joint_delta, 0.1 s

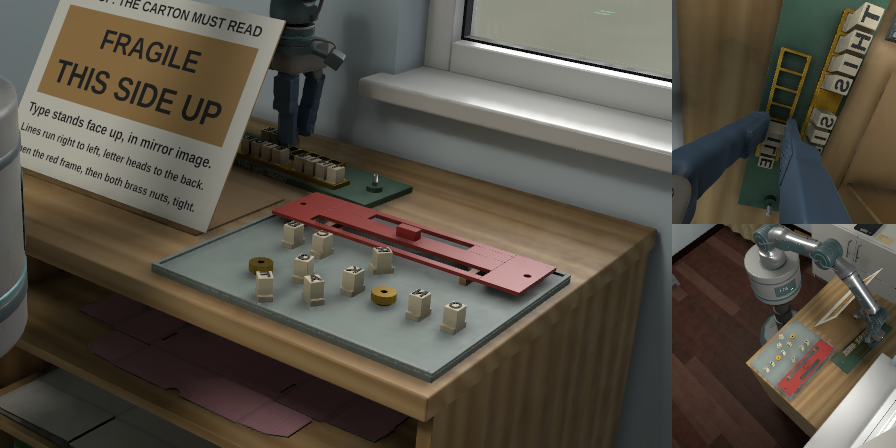R joints -19 72 60 -1 49 -84, 701 227 47, 0 -1 -100, -97 -23 1, 19. Torso joints 349. Base. Camera -241 -1151 576, 56 74 -37, 81 -58 6

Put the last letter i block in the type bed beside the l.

R500507494499499496495 B500500500
